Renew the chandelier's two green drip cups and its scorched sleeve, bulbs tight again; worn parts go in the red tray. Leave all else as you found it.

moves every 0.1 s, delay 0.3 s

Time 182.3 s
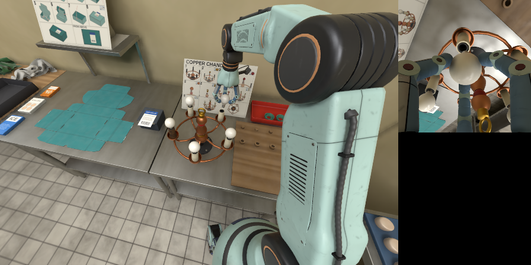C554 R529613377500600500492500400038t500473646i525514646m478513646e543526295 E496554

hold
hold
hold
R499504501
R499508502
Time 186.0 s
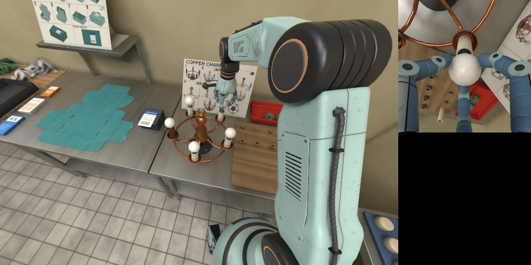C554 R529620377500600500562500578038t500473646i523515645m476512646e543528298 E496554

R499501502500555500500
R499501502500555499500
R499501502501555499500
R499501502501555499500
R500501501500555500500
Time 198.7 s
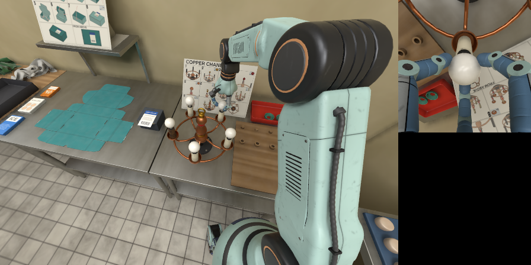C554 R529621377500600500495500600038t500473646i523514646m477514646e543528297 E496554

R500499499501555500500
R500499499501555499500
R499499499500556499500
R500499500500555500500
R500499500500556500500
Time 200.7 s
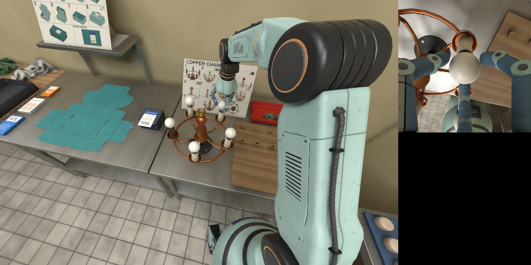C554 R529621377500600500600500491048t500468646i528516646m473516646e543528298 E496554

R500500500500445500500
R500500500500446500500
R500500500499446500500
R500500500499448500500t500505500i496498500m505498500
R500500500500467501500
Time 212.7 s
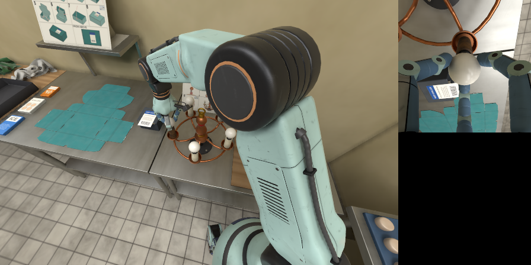C554 R468621350500600500437500422038t500473647i524513646m477513646e519527287 E496554

R500498499500446500500
R501497500499458500500t500508497i491494496m510494496
R501496500499479500500t500501500i499500500m500500501
R500496500500507500500t500498500i502501500m498501500
R500497500501534500500t500496500i503502500m497502500
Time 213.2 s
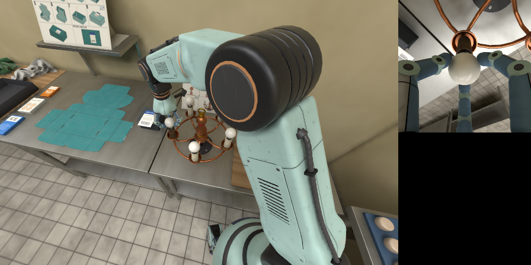C554 R468621350500600500533500406038t500473647i524513646m477513646e519527287 E496554

R500498500501550500500t500496499i503502499m497501499
R500500499500556500500
R500501500500555500500i501501500m497501500
R501501500500555500500m498501500
R501500500500555500500
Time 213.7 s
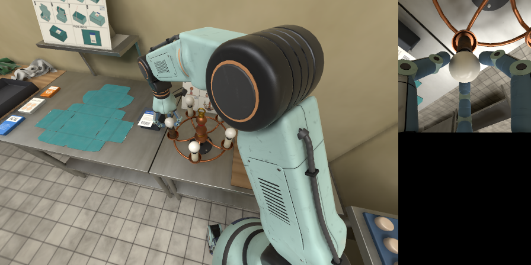C554 R468620350500600500480500402048t500467646i528516646m473515647e519527287 E496554

R500500500500556500500
R500500500500555499500
R500500500500556499500
R500500500500555500500
R500500500501555500500
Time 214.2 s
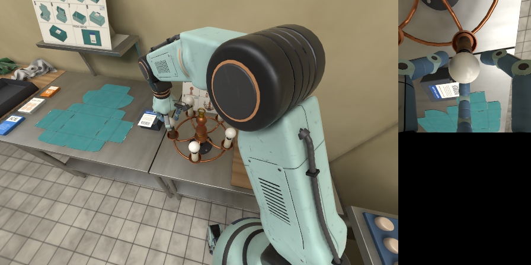C554 R468620350500600500409500458050t500467646i528516646m471516647e519527287 E496554

R500500500501555500500
R499500500500555500500
R500500500500554500500
R500500500500555500500
R500500500501556500500
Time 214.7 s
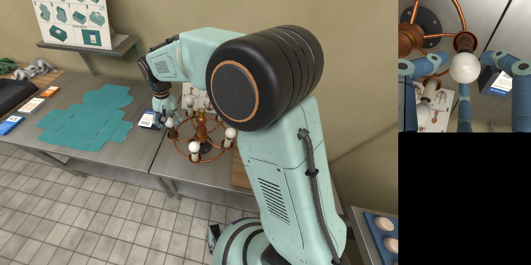C554 R468620350500600500417500556050t500467646i528516646m471516647e519527287 E496554

R500500500501556500500
R500500500500555500500
R500500500500554500500
R500500500501555500500
R500500500501556500500
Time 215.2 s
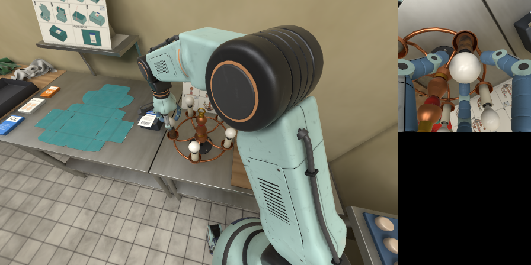C554 R468620350500600500516500599050t500467646i528516646m471516647e519527287 E496554

R500500500500556500500
R500500500500555500500
R500500500501555500500
R500500500501555500500
R500500500500555500500
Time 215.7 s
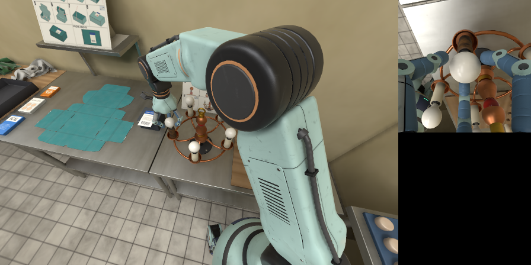C554 R468620350500600500589500547050t500467646i528516646m471516647e519527287 E496554

R500500500500555500500
R500500500500544500500t500504500i496498500m505498500
R500500500500522500500
Rt500504500i496498500m505498500
Rt500504500i496498500m505497500
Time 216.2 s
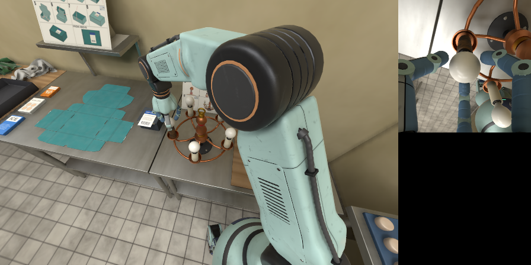C554 R468620350500600500586500450049t500467646i528516646m471516647e519527287 E496554

Rt500501500i497498499m503498499
Rt500507498i490494496m511494496
R500500500t500513495i483490492m517490491
Rt500515494i481489491m519489490
hold
R500500500
hold
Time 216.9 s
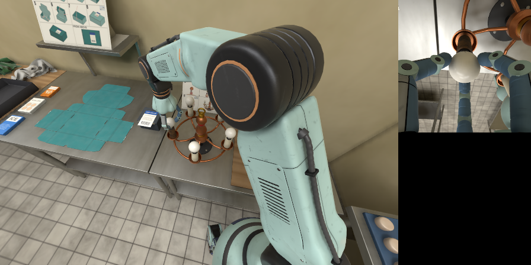C554 R468620350500600500580500441038t500472646i524514646m477513646e519527287 E496554

hold
R500500500500477500500
R500500500500454500500
R500500500500446500500
R500500500500445500500
R500500500499444500500
R500500500499445500500
R499500500500445500500
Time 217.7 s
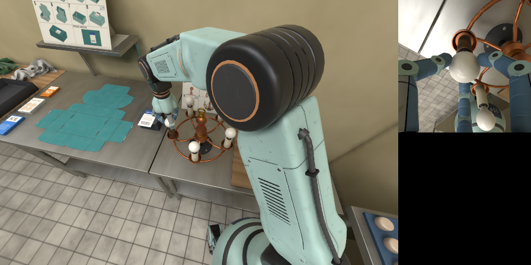C554 R468620350500600500598500521038t500473646i524514646m477513646e519527287 E496554

R499500500500446500500
R500500500499444500500
R500500500499445500500
R499500500499444500500
R499500499500445500500
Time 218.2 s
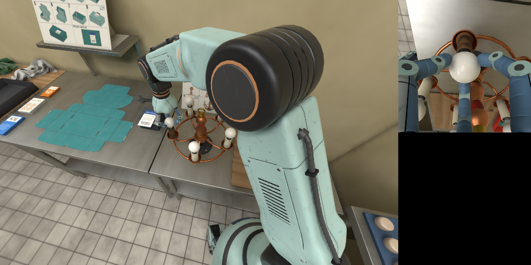C554 R468620350500600500532500595038t500473646i524514646m477513646e519527287 E496554

R500500499500445500500
R500500499499445500500
R500500499499445500500
R500500499499445500500t500513495i483488492m519491491
R500500499499445500500
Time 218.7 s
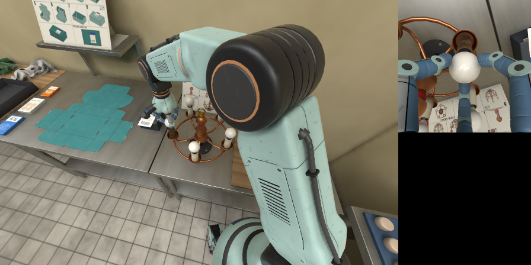C554 R468620350500600500435500576038t500473646i523514646m477513646e519527287 E496554

R500500499499444500500
R500500499500445500500
R500500499500445500500
R500500499500444500500
R500500499499445500500
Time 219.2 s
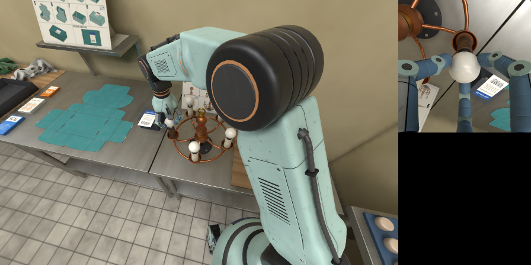C554 R468620350500600500400500494038t500473646i523514646m477513646e519527287 E496554

R500500499499445500500
R501500499500445500500
R501500499500445500500
R500500500500445500500
R500500500500445500500
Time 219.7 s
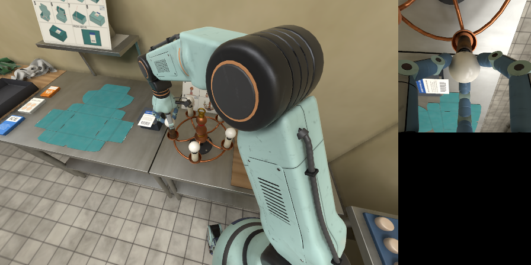C554 R468620350499600500454500411038t500472646i524514646m477513646e519527287 E496554

R501500500500448500500t500510496i487492494m514493494
R501501500500468500500t500503499i495497499m505497499
R500502501500493500500t500499500i501500500m499500500
R500502501500522500500t500497500i503501500m497502500
R500502500500544500500t500497500i502501500
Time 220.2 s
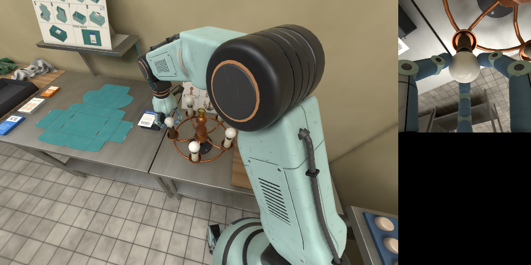C554 R468620350500600500541500409040t500472646i524514646m476513646e519527287 E496554

R500501500500553500500
R500500500500556500500t500499500
R500500500500555500500i501501500m498501500
R500500500500555499500i502501500
R500500500500555499500t500499500
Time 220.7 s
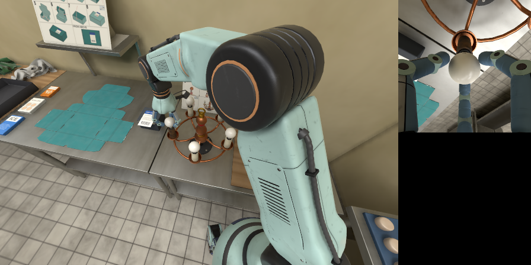C554 R468620350499600500459500409045t500468646i526515646m474515646e519527287 E496554

R500500500500555500500i501501500
R500500500501554500500
R500500500501555500500
R500500500500556500500
R500500500500555500500
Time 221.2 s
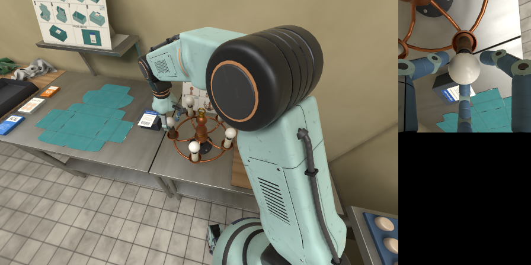C554 R468620350500600500401500488049t500467646i528516646m472516646e519527287 E496554

R500500500500555500500
R500500500500555500500
R500500500500554500500
R500500500500555500500
R500500500501555500500
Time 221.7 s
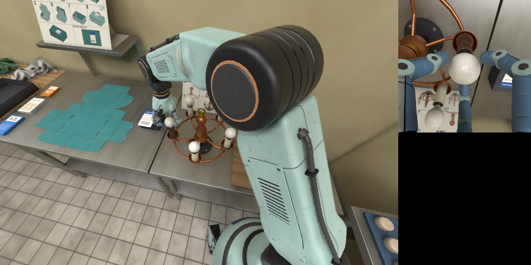C554 R468620350500600500431500572049t500467646i528516646m472516646e519527287 E496554

R500500500501556500500
R500500500500555500500
R500500500500555500500
R500500500500554500500
R500500500500555500500
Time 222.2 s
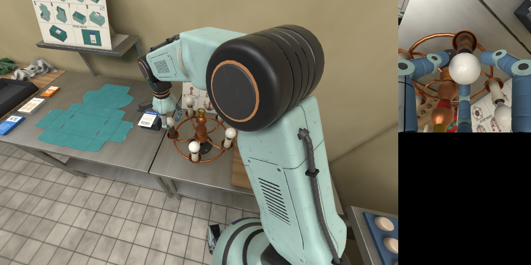C554 R468620350500600500536500593049t500467646i528516646m472516646e519527287 E496554

R500500500500555500500
R500500500501555499500
R500500500501555499500
R500500500501556500500
R500500500500555500500
